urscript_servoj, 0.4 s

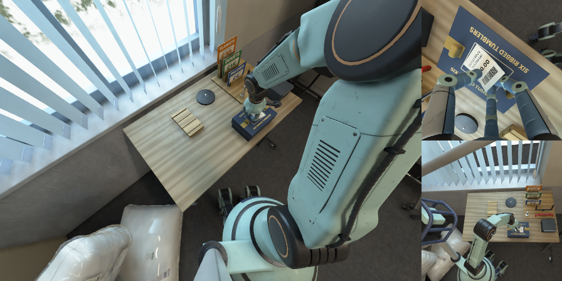R joints -3 19 118 -27 30 -106, 426 -34 108, 11 -21 -97, -65 73 -23, 17, tips 0 -28 147, 2 10 147, -10 5 147. Torso joints 226. Base. Camera 35 206 690, 42 -3 -91, -7 -100 0
servoj([-0.0438, 0.3234, 2.0660, -0.4630, 0.5187, -1.8526])
rq_move(224)
set_thumb([0.000, -0.028, 0.147])
set_index([0.002, 0.010, 0.147])
set_middle([-0.010, 0.005, 0.147])
set_torso([0.226])
set_base([0.000, 0.000, 0.0000])

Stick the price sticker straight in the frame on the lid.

servoj([0.0732, 0.3801, 1.9278, -0.0017, 0.6943, -2.3658])
rq_move(227)
set_index([0.008, 0.006, 0.147])
set_middle([-0.008, 0.004, 0.146])
set_base([0.000, 0.000, -0.0002])
